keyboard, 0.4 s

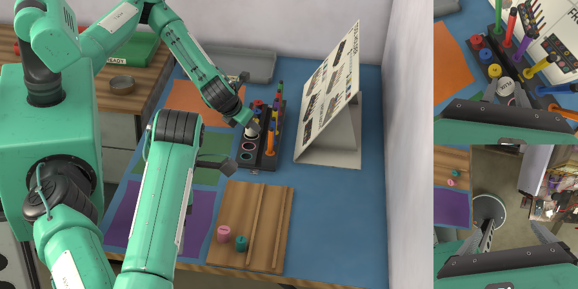R -79 824 843, -8 100 -1, 16 0 -99, 110. L 103 1099 1540, 48 79 38, 63 -1 -78, 37. Base. Camera 1158, 0 60 80, 100 0 0

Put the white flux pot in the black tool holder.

L> d1 f5 w1 x3
